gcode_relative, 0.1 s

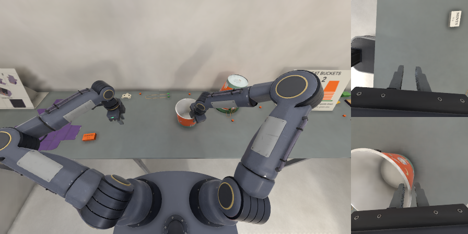R 495 -117 127, 22 9 -97, -91 -35 -24, 22. L 440 304 192, 0 0 -100, 99 11 0, 25. Base. Head 0 54. Camera 46 1 776, 58 0 -81, 0 -100 0

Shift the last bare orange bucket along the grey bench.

T1 G91 G1 X0.0 Y0.0 Z0.0 A0.0 B0.0 C0.0 S33.8
